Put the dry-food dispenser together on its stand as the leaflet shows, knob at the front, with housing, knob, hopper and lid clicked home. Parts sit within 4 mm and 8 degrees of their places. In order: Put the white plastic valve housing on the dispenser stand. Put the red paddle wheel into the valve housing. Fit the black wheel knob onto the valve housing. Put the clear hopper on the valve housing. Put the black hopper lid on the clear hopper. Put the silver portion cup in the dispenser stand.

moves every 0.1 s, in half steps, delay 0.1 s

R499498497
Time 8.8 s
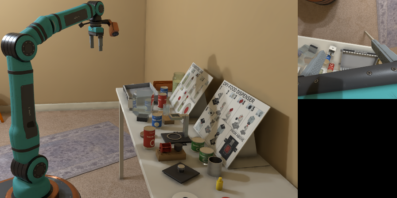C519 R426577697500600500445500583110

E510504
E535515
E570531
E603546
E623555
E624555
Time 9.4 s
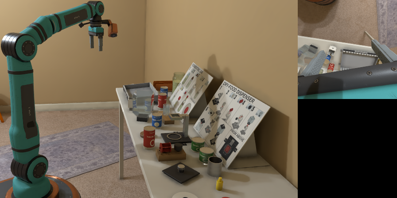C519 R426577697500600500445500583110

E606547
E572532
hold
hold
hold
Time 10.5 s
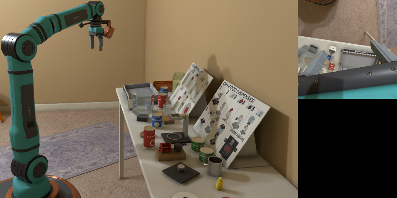C519 R428579697500600500447500585084

R591592481501528498500
R598600478501532498500
R600604478501534498500
R600604476501534498500
R601606475500536500500
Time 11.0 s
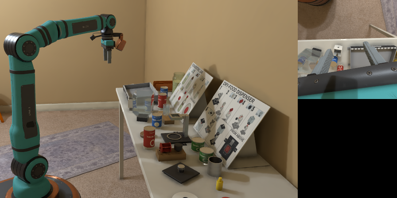C519 R449601693500600501468499595074

R601604473499536497500
R601604472500536500500
R600604472500532498500
R600604471500530500500
R600604471500528498500
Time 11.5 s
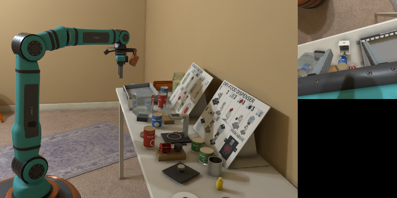C519 R469621688499600501490499600074

R594606473498526500500
R574600478500522498500
R553592484500516498500
R528572490500510498500
R512552494
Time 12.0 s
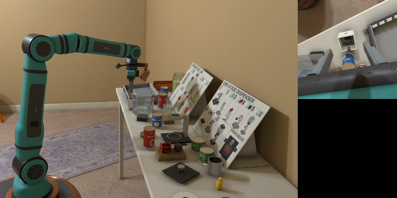C519 R481639685500600501503499600074

R504530498
R500512498
hold
hold
hold
hold
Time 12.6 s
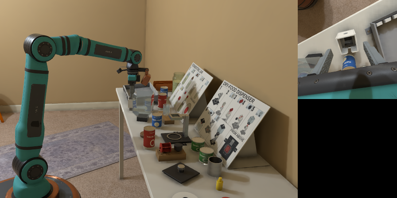C519 R481643685500600500503500600074

hold
R498496498
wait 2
R498522498
R500548500
R500572500
R502574500
R500556498
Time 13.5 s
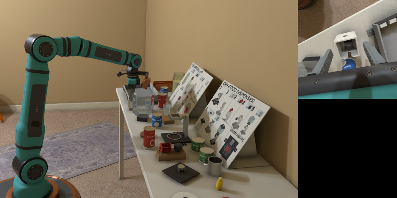C519 R481653685500600500503500600074

hold
hold
R498500500500500500460
R498498500500500500460
R498498500500500500460
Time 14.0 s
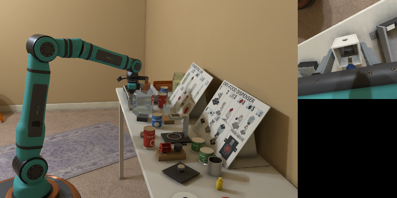C519 R481656685500600500503500600051

R498498498500500500490
R498498498500500500490
R498498498500500500490
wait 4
R500464498500498500500
R502428496500496500500
R506386492
R510366486500494500500
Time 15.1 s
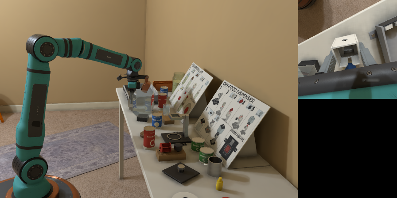C519 R482648685500600500502500600051

R520358476500494500500
R528356466500492500500
R538362454500492500500
R546370442500492500500
R555386429500492500500
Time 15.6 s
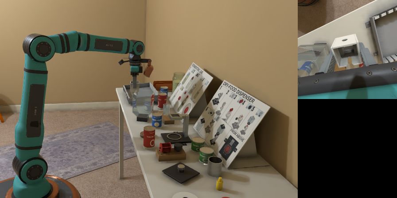C519 R486623679500600500498500600051

R564400416500492500500
R572416401500492500500
R576432392500492500500
R574452380500490500500
R569468375498490498500
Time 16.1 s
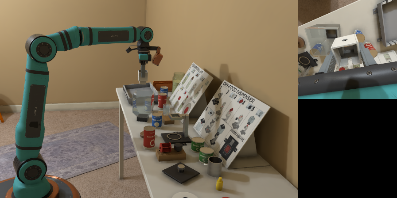C519 R501605660499600501492499600051

R563486369498490498500
R560498365498492498500
R558508362498494500500
R558512362498494500500
R557512362498494500500
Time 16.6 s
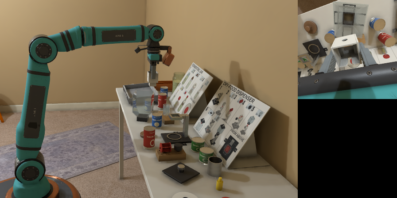C519 R513604634500600501486499599051

R558512363
R559510363500496500500
R560510364500496500500
R562508366
R561510366498496498500
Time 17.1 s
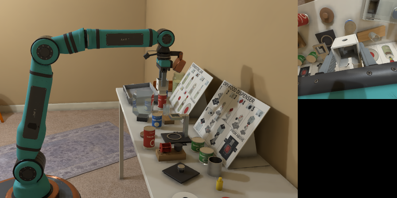C519 R525607608499600501483499599051

R561516371498496498500
R558522378
R544530406
R530538437
R514536468
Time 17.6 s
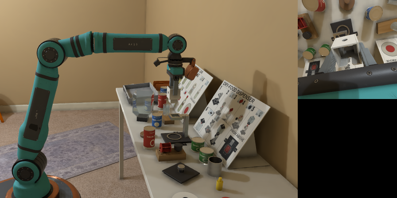C519 R536611587500600501481499598051

R503530486
R499520496
hold
hold
hold
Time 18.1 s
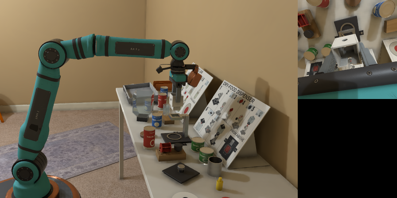C519 R537616584500600501481499598051

hold
hold
hold
R497496504
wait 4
R496514501
R497532504
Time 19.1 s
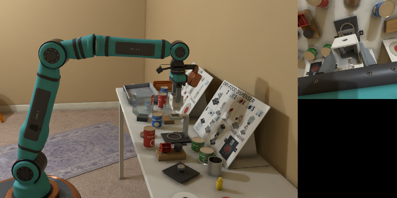C519 R537617585500600501481499598051

R497542504
R498540502
R498530502
R496522499
R498514500
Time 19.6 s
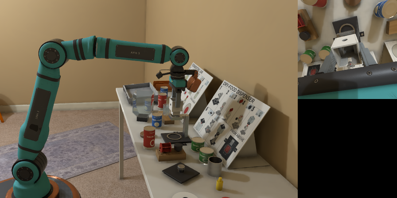C519 R537624585500600501481499598051

hold
hold
hold
hold
R496514501
R496532501
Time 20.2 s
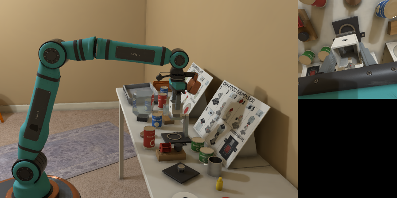C519 R537626585500600501481499598051

R498546502
R498546502
R498532502
R496526501
R496510501
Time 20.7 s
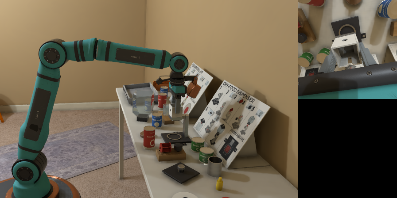C519 R537630585500600500481500598051

R496496501
R496492501
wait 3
R496494501
R496496501500500500515
hold
hold
R498498500
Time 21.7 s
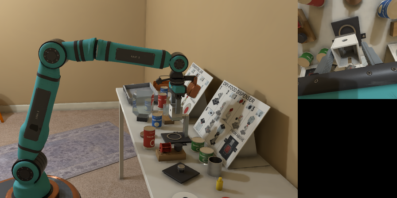C519 R537630585500600500481500598066

hold
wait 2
R498460502
R498424500500504500500
R497392495500516500500
R494388487500530500500
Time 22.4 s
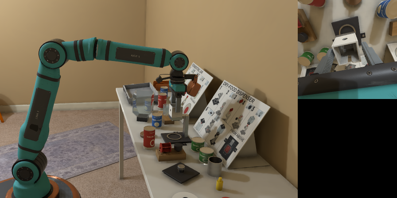C519 R537624585500600500482500598066

R495408481500542500500
R493434477500548500460
R494460476500552500460
R492476474500552500460
R492488472500552500473
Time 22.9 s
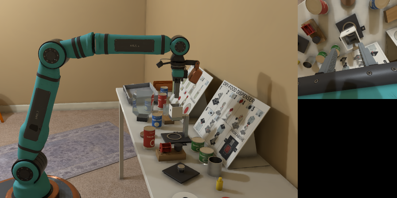C519 R536609581500600500514500599022

R492496473500552500500
R492502473500554500500
R492506473498554501500
R492508473498554501500
R491512471498552501500
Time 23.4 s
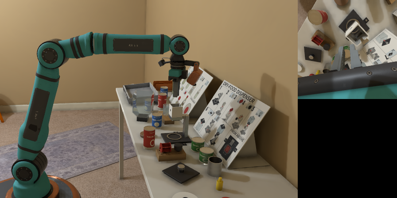C519 R535610575500600500548500588014

R491514471500552500500
R492516472500552500500
R490516473500552500500
R489518475500554500500
R487520473500554500500
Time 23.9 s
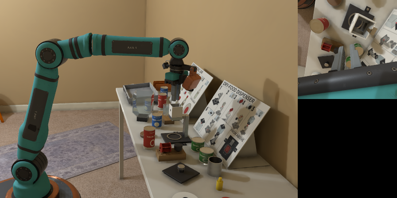C519 R534613570500600500576500565014

R490520472500554500500
R489520472498552499500
R488522474498552499500
R486522475498552499500
R485522476500552500500
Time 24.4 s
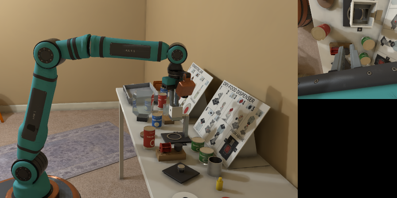C519 R532618564500600500594500534014

R486522474500554500500
R484522475500554500500
R485522474500554500500
R483522474500552500500
R484522473500552500500
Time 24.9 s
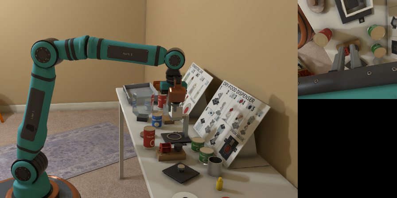C519 R530622560500600500600500502014

R484522472500552500500
R484522471500552500500
R485520470500552500500
R487520468498554500500
R486520467498554501500
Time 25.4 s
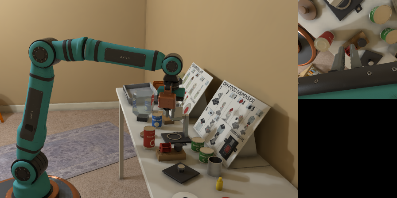C519 R527627554500600501593500464014

R487520466498554501500
R486518467500552500500
R488518466500552500500
R487520466500552500500
R489520466500554500500
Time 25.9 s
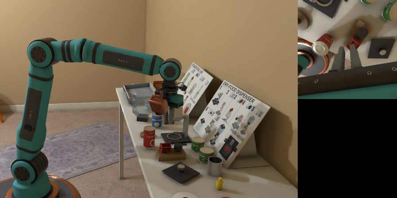C519 R525632547500600500575500434014

R489520467500554500500
R491520469500554500500
R490522471500552500500
R491524474500552500500
R493526477500552500500
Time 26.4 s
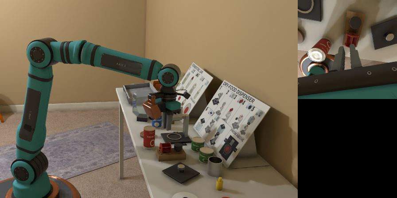C519 R524636541500600501546501411014

R493528483500552500500
R495530487500548500500
R496532492500534500500
R497532497
R498524500
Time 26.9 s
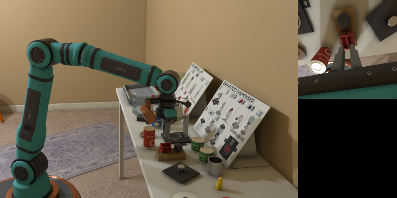C519 R523642538500600501520501402014

hold
hold
hold
hold
R498510502
R498522502
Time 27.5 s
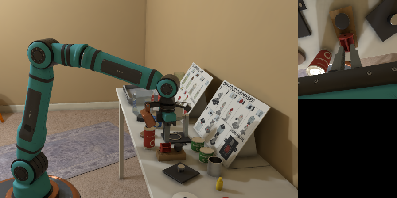C519 R523645538500600501519501402014

R498534502
R498536502498500500500
R498526500
hold
hold
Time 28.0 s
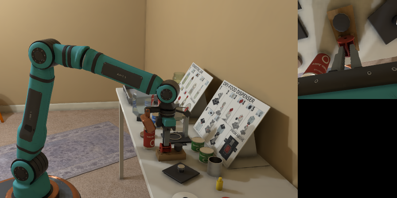C519 R523651538500600500519500402014

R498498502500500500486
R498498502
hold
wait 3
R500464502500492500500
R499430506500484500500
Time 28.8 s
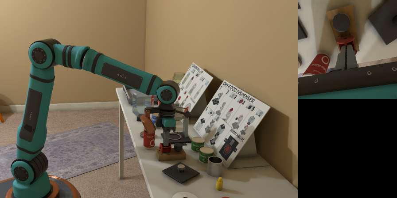C519 R523651538500600500520500402002

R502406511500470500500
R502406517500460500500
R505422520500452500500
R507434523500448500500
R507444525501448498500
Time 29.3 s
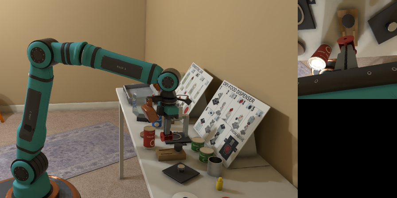C519 R525635541499600500544500410002

R507450526501448498500
R507456525501448498500
R506460526500448500500
R507462526500448500500
R508464526500448500500
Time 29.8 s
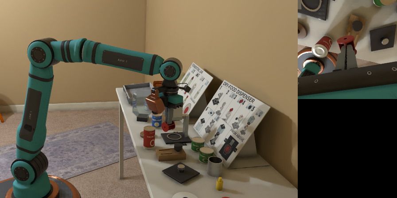C519 R526627546500600500572500431002

R508466526500448500500
R508468525502448499500
R507470524502448499500
R506472525502448499500
R508472525500448500500
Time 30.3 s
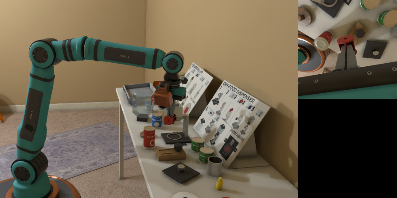C519 R528622550500600500590500457002

R509472526500448500500
R509474526500448500500
R507476525500448500500
R507476525500448500500
R507476525500448500500
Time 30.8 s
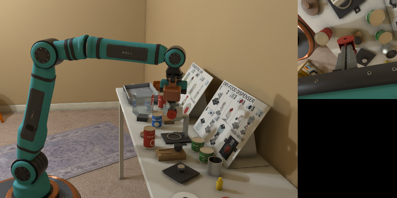C519 R530617556500600500600500494002

R508478528500448500500
R508478528500448498500
R508478527500448498500
R508478528500448498500
R508480528502448500500
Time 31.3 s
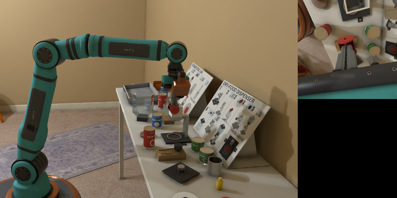C519 R532613561500600500596500529002

R508480530502448501500
R507480533500448500500
R507480532500448500500
R506480533500448500500
R506480535501448498500
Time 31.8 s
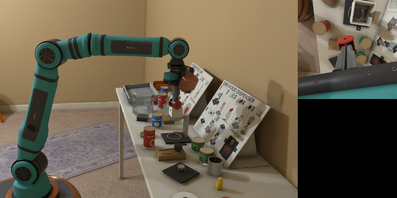C519 R534610566499600500582500558002

R505482536501448498500
R502482537501448498500
R503482537500448500500
R504484536500448500500
R503484538500448500500
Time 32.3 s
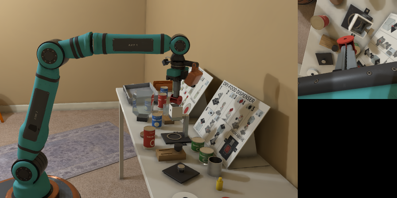C519 R536607573500600500557500582002

R505486537500448500500
R503488535500448500500
R502492534500448500500
R502494533502448499500
R501496531502448499500
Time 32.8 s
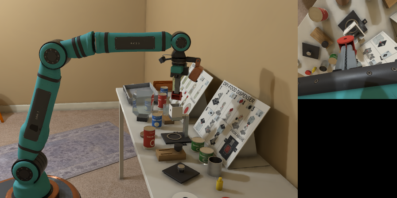C519 R537605580499600500524500597002

R500502527502448500500
R499508522500448500500
R499516516500454498500
R498524512500460498500
R498526506500474498500
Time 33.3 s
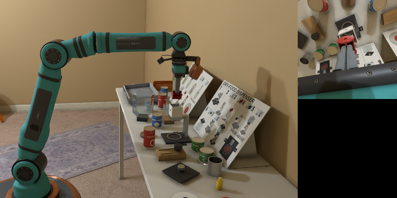C519 R537607585500600500490500600002

R498526502
R498516502
R498508500500498500500
hold
hold
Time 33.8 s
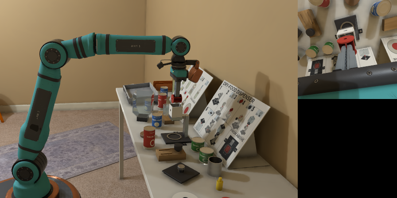C519 R538611585500600500481500598002

hold
R496504501
R496514501
R496528501
R496538501
R498546502
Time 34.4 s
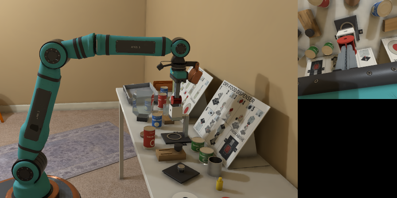C519 R537615585500600500481500598002

R498550502
R498550502
R496548499
R496534499
hold
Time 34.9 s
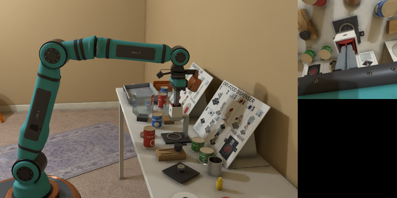C519 R537625585500600500481500598002

hold
hold
R498498502500500500511
hold
hold
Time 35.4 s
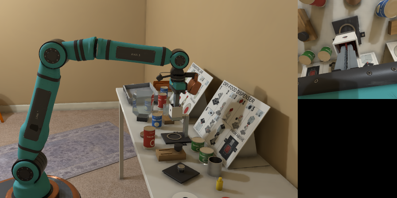C519 R537626585500600500481500598013

hold
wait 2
R496466497
R498436489500498500500
R497416461500496502500
R497424428499494506500
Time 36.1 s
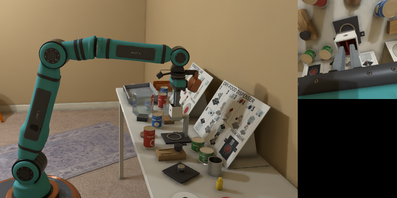C519 R537619584500600500481500598013

R498462398496492509500
R498502381496488511540
R497540381495486513540
R496564384497482514537
R495580389497482514500
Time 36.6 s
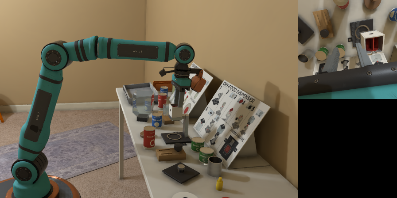C519 R537619563492600498473500596056

R496590395494482513500
R494596402495482511500
R496598412494482511500
R497594433495484507500
R497584454496486505500
